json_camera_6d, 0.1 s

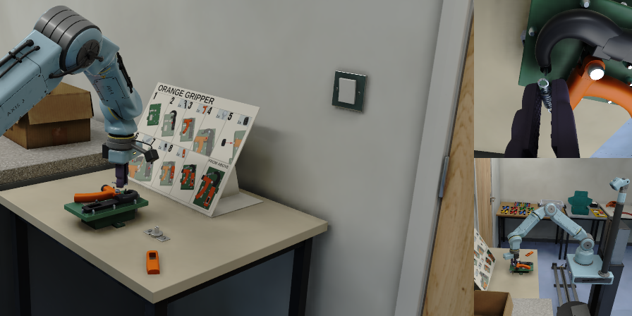R -282 58 1397, -6 96 28, -28 25 -93, 11. Base. Camera 544, 6 -96 -28
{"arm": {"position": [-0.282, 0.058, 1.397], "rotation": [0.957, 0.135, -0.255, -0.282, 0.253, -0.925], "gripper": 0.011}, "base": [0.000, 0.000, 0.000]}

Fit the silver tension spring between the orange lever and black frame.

{"arm": {"position": [-0.282, 0.064, 1.397], "rotation": [0.957, 0.136, -0.256, -0.283, 0.254, -0.925], "gripper": 0.008}, "base": [0.000, 0.000, 0.000]}
